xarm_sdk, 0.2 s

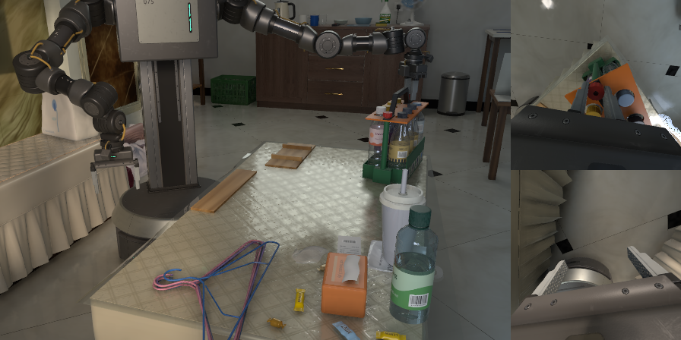R 474 -231 41, 0 0 -100, 0 -100 0, 110. L 384 844 238, 0 0 -100, 100 2 0, 27. Base. Camera 1910 -208 584, -90 27 -34, 29 96 -1
right.set_servo_cartesian([474.4, -231.3, 41.2, -179.9, 0.0, 0.0])
right.set_gripper_position(850)
left.set_servo_cartesian([384.3, 844.1, 237.6, -179.8, -0.2, 91.4])
left.set_gripper_position(205)
base.move(0.0, 0.0, 0.0)

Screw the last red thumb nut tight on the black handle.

right.set_servo_cartesian([474.6, -231.3, 41.0, -179.9, 0.0, 0.0])
left.set_servo_cartesian([385.1, 843.4, 237.6, -179.8, -0.2, 91.9])
left.set_gripper_position(298)
